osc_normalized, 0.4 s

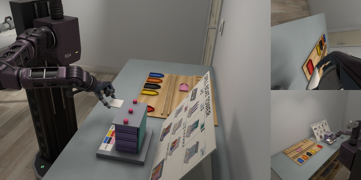R 500 -160 922, 58 19 -79, -29 96 2, 36, tips 13 6 105, 13 72 105, 5 38 53, -8 35 48, -18 35 43. Base. Camera 1027 -810 1419, -47 75 -47, 84 54 1

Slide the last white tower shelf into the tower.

[0.061, -0.338, 0.054, 0.011, -0.027, 0.033, 0.49, 0.000, 0.000, 0.000, 0.000, 0.000, 0.000, 0.000, 0.000, 0.000, 0.000, 0.000, 0.000, 0.000, 0.000, 0.000, 0.000, 0.000, 0.000]
